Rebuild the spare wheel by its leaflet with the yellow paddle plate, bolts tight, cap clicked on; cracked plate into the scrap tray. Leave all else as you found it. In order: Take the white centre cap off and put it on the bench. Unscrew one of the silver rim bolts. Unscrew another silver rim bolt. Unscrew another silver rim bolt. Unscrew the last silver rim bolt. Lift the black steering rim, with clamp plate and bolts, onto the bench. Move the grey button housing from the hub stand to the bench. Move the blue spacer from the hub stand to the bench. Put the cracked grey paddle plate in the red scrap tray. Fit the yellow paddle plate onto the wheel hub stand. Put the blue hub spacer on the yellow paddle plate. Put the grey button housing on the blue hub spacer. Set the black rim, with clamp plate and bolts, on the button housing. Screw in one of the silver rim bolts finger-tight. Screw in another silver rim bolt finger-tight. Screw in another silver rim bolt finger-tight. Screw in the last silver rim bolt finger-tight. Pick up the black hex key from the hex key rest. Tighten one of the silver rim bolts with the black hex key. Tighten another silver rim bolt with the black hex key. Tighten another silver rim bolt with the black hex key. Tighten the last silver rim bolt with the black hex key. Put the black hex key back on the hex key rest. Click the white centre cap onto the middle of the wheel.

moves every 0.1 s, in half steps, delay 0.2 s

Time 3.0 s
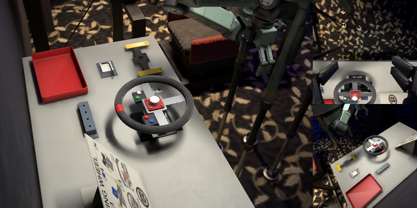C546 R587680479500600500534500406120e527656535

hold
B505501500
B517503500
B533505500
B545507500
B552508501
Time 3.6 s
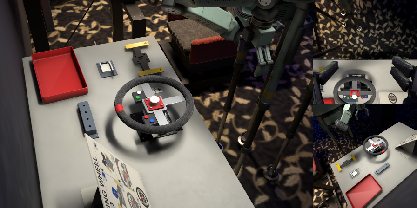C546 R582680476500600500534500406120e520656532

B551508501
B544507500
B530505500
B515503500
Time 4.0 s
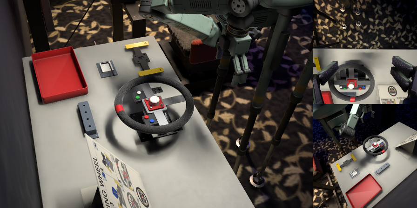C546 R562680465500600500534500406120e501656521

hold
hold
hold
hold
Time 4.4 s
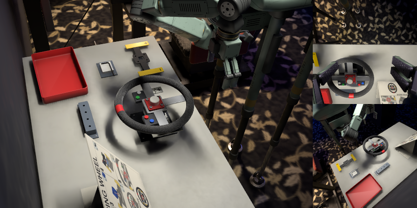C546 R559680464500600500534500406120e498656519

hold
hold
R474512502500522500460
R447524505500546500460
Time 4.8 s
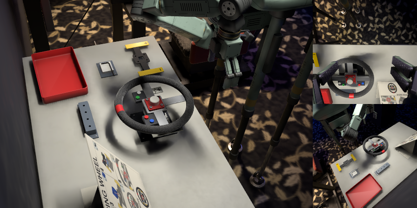C546 R559680464500600500534500406120e498656519

R428534507500562500460
R419538506500570500460
R415538508500572500460
R413536509500568500465
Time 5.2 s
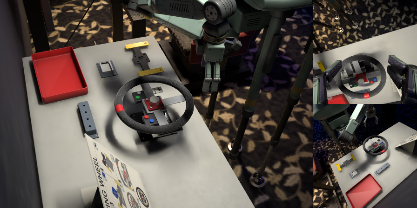C546 R545687464500600500491500400099e495658532

R415534508500560500500
R412536508499556501500
R412534508500548503500
R412530508501542501500
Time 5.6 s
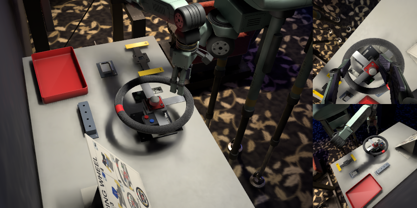C546 R526695466501600500447500415064e493660546

R423524505500532500500
R439520504499524501500
R467510503
R490502501
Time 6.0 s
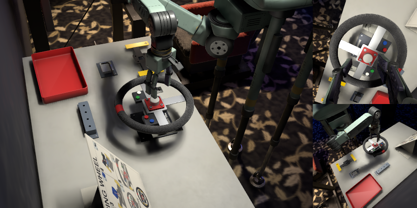C546 R509701467501600500427501432064e492663553

hold
R500500500500500500500
hold
hold
R503524500500500500482
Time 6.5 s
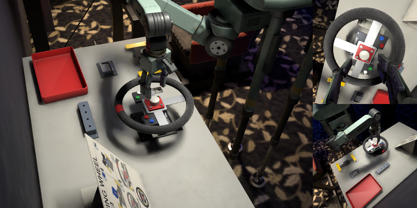C546 R508701467500600500426500433064e492663553

R504550499
R504558499
R503548500
R503528500
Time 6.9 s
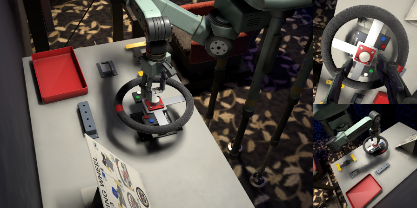C546 R508708467500600500426500433053e491667554

hold
R500500500
R500500500500500500460
R500500500500500500460
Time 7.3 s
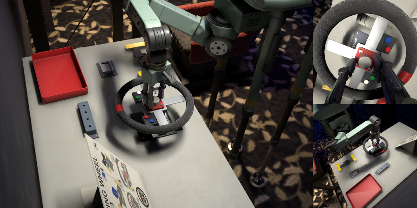C546 R509713467500600500426500433046e490668554

R500500500500500500460
R500500500500500500460
R500500500500500500465
hold
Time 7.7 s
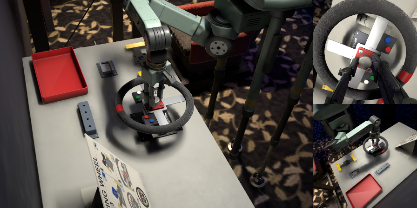C546 R508713467500600500426500433033e490668554

hold
hold
hold
hold
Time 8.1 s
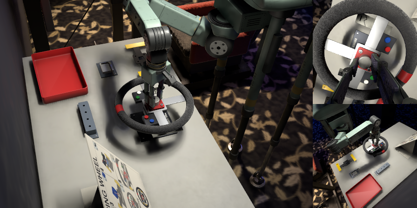C546 R508713467500600500426500433032e490668554

R500486500
R500472500
R500464503500502503500
R497466506501508501500
R489474524500532500500
R480486546500558500500
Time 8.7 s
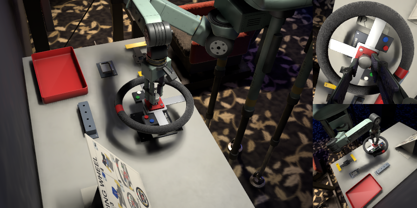C546 R508707468499600500425500434032e491665554

R472494567500584500500e521496573
R467498576500600500500e526500585
R464500582500608500500e537492588
R464500585500610500500e536502584
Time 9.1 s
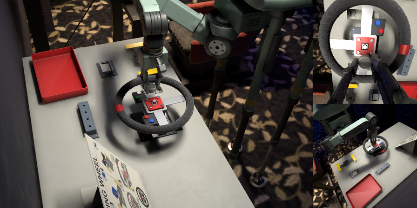C546 R503704479499600500402499478032e496663569

R465500586500612500500e546498580
R464500585501610499500e546500574
R464500585501610499500e547502569
R465504583500608500500e557492565
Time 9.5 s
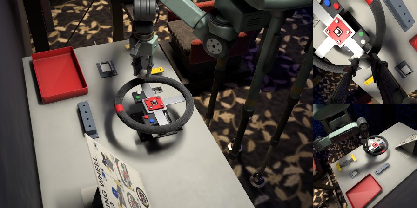C546 R495704497500600499418500557032e506663587

R467518576501602501500e554496556
R472534570503590500500e536518548
R481554542500556500500e514532533
R491572517500524500500
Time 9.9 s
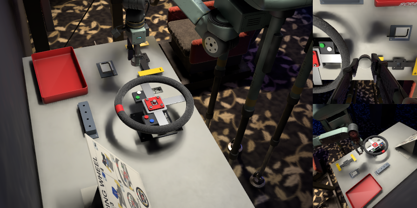C546 R488707514500600500483500599032e516664600

R500586503
R500596500
R500590500
R500578500
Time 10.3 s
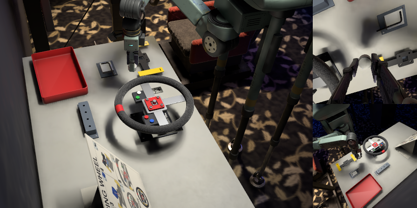C546 R486724518500600500501500600032e515672604

R500560500
R501548499
R500526500
hold
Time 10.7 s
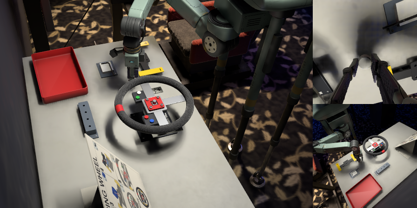C546 R486740518500600500501500600032e513677605

hold
hold
R500500500500500500516
hold
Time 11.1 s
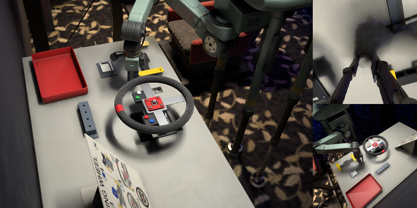C546 R486742518500600500501500600032e513678605

hold
hold
hold
hold
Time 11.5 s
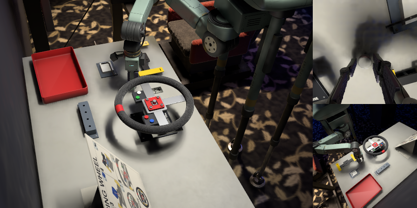C546 R486742518500600500501500600048e513678605

R500496500
R500474500
R500448500
R500434500e507478496
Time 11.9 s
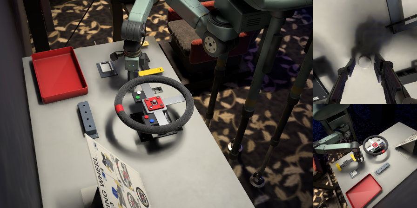C546 R486740518500600500501500600048e514677605

R500432500
R500430500
R500432500
R500436500
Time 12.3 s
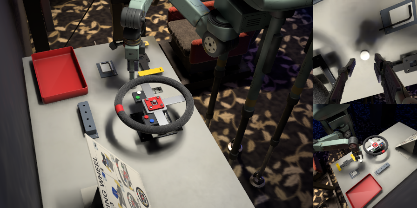C546 R486724518499600500500500600048e516671604

R500442500
R500458497501502499500
R503470494500504500465
R508484488500510500500
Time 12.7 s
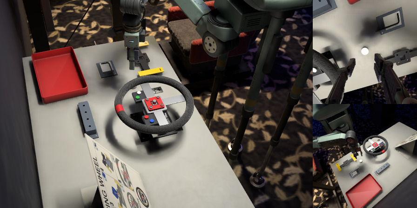C546 R486712518500600500501500600048e517666602

R511494479500516500500e492488486
R520500463500528500500e474500478
R528502447500538500500e466500466
R537502431500550500500e455502451
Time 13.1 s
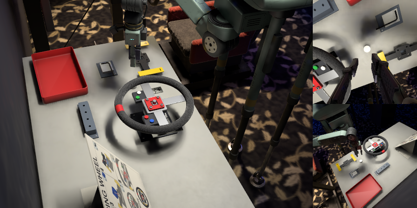C546 R489710513500600500514500599025e515663599

R545502418500560500500e446504438
R549502414499564499500e448498428
R549502414499566499500e448502423
R548502413500566500500e457494420
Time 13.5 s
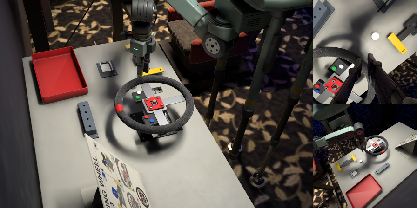C546 R498710496500600500554500584013e504663585

R546502414499564501500e468486418
R540502428499554501500e478488428
R529502446499542499500e488484446
R515500472499524499500e498488474
